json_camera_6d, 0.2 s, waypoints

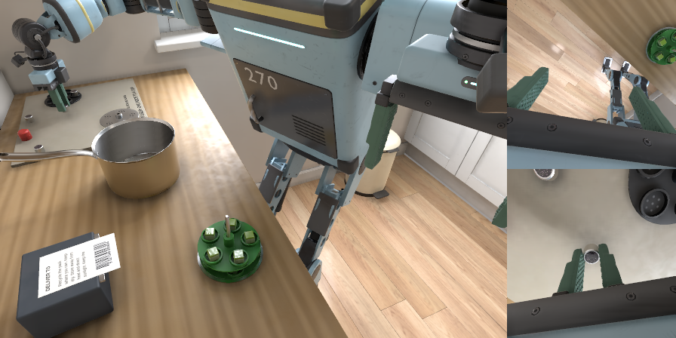R -581 -195 959, 1 77 64, -4 -64 77, 21. L 173 11 303, 1 77 64, -74 -42 52, 110. Base. Camera 506, -1 -77 -64
{"right": {"position": [-0.581, -0.195, 0.959], "rotation": [-0.999, 0.038, -0.025, -0.043, -0.642, 0.765], "gripper": 0.021}, "left": {"position": [0.173, 0.011, 0.303], "rotation": [-0.667, 0.479, -0.571, -0.745, -0.422, 0.517], "gripper": 0.110}, "base": [0.000, 0.000, 0.000]}

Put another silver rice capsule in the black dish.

{"right": {"position": [-0.611, -0.245, 0.996], "rotation": [-0.999, 0.040, -0.024, -0.044, -0.638, 0.769], "gripper": 0.020}, "left": {"position": [0.174, 0.011, 0.303], "rotation": [-0.668, 0.479, -0.569, -0.744, -0.422, 0.517], "gripper": 0.110}, "base": [0.000, 0.000, 0.000]}
